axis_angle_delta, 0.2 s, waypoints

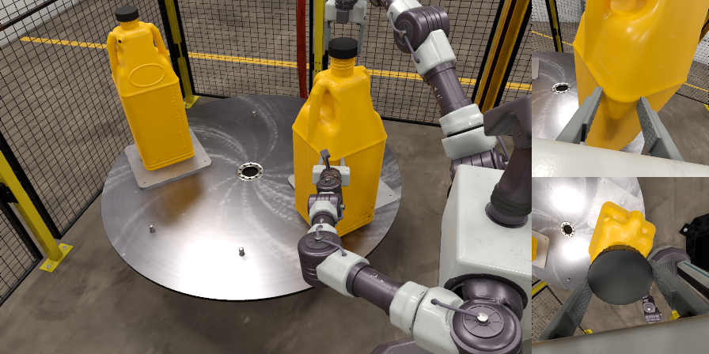R 465 -612 737, 0 0 -100, -100 6 0, 88. L 454 -457 419, 17 -95 -26, -98 -17 0, 56. Camera 256 620 1326, 28 -69 -67, -94 -32 -6

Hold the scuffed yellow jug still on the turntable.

right position: -0.1 -0.1 -0.8; rotation: 0.13 -0.28 -0.95 0.1; gripper: 7.3
left position: 0.0 -0.2 0.0; rotation: 0.71 -0.13 0.69 0.1; gripper: 5.6
